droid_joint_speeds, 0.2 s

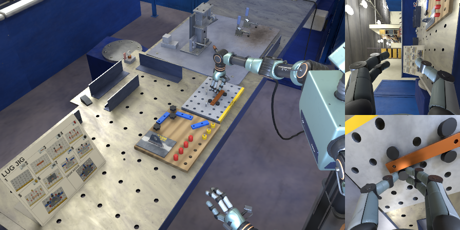R joints 23 56 39 52 -81 -81, 392 -725 32, 2 0 -100, 77 64 2, 14, tips 0 -17 145, 12 14 146, -12 15 146. L joints -15 42 116 125 -32 -85, 501 199 256, 65 -76 2, 5 2 -100, 55, tips 0 37 145, 12 -35 146, -12 -35 146. Torso joints 927. Base. Camera 589 884 1283, 4 -74 -67, -100 -3 -3

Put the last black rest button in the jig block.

[0.00, -0.03, -0.05, -0.01, 0.05, -0.03, 1.00, 0.000, 0.000, 0.000, 0.000, 0.000, 0.000, 0.000, 0.000, 0.000, 0.00, 0.00, 0.00, 0.00, 0.00, 0.00, 0.56, 0.000, 0.000, 0.000, 0.000, 0.000, 0.000, 0.000, 0.000, 0.000, 0.000, 0.000, 0.000, 0.00]
